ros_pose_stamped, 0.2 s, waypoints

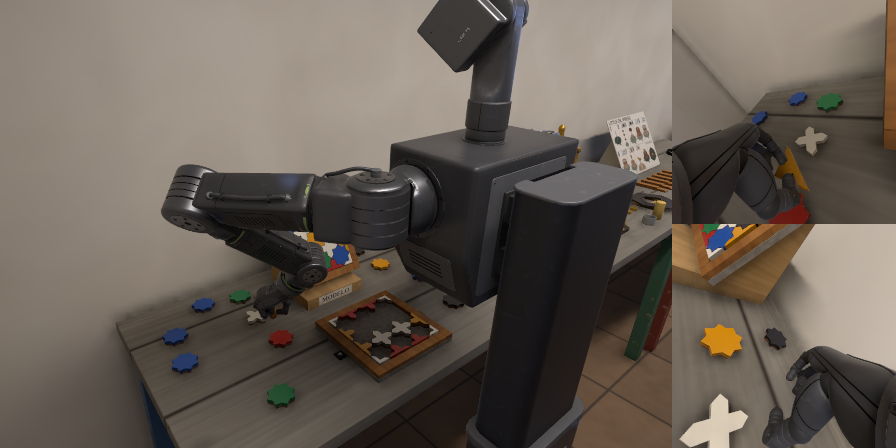R 543 -322 47, -1 0 -100, 82 57 0, 24, tips 14 14 90, 13 65 92, 6 36 62, -8 34 55, -18 32 50. L 425 203 54, 17 -13 -98, -63 -78 -1, 6, tips 14 -25 91, 15 -50 92, 6 -37 54, -8 -34 48, -18 -33 44. Base. Camera -377 618 695, 73 -55 -41, -60 -80 0
right_pose: {position: {x: 0.5430, y: -0.3218, z: 0.0470}, orientation: {x: -0.464, y: -0.886, z: 0.001, w: 0.003}}
right_gripper: {position: 0.0239}
right_thumb: {thumb_x: 0.0137, thumb_y: 0.0141, thumb_z: 0.0904}
right_index: {index_x: 0.0132, index_y: 0.0648, index_z: 0.0919}
right_middle: {middle_x: 0.0056, middle_y: 0.0364, middle_z: 0.0620}
right_ring: {ring_x: -0.0083, ring_y: 0.0340, ring_z: 0.0555}
right_little: {little_x: -0.0176, little_y: 0.0324, little_z: 0.0499}
left_pose: {position: {x: 0.4253, y: 0.2027, z: 0.0538}, orientation: {x: 0.937, y: -0.333, z: 0.102, w: 0.033}}
left_gripper: {position: 0.0058}
left_thumb: {thumb_x: 0.0143, thumb_y: -0.0248, thumb_z: 0.0908}
left_index: {index_x: 0.0152, index_y: -0.0497, index_z: 0.0925}
left_middle: {middle_x: 0.0057, middle_y: -0.0366, middle_z: 0.0539}
left_ring: {ring_x: -0.0082, ring_y: -0.0341, ring_z: 0.0484}
left_little: {little_x: -0.0180, little_y: -0.0334, little_z: 0.0438}
base: {forward: 0.0000, left: 0.0000, turn_left: 0.000}

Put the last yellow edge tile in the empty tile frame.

right_pose: {position: {x: 0.5432, y: -0.3216, z: 0.0467}, orientation: {x: -0.460, y: -0.888, z: 0.001, w: 0.007}}
right_gripper: {position: 0.0247}
right_thumb: {thumb_x: 0.0140, thumb_y: 0.0135, thumb_z: 0.0906}
right_index: {index_x: 0.0128, index_y: 0.0649, index_z: 0.0918}
right_middle: {middle_x: 0.0056, middle_y: 0.0366, middle_z: 0.0615}
right_ring: {ring_x: -0.0083, ring_y: 0.0341, ring_z: 0.0550}
right_little: {little_x: -0.0175, little_y: 0.0324, little_z: 0.0490}
left_pose: {position: {x: 0.3795, y: 0.0931, z: 0.0531}, orientation: {x: 0.861, y: -0.498, z: 0.090, w: 0.049}}
left_gripper: {position: 0.0000}
left_thumb: {thumb_x: 0.0155, thumb_y: -0.0317, thumb_z: 0.0882}
left_index: {index_x: 0.0165, index_y: -0.0420, index_z: 0.0886}
left_middle: {middle_x: 0.0057, middle_y: -0.0373, middle_z: 0.0526}
left_ring: {ring_x: -0.0082, ring_y: -0.0349, ring_z: 0.0475}
left_little: {little_x: -0.0178, little_y: -0.0342, little_z: 0.0437}
base: {forward: 0.0004, left: 0.0000, turn_left: 0.000}
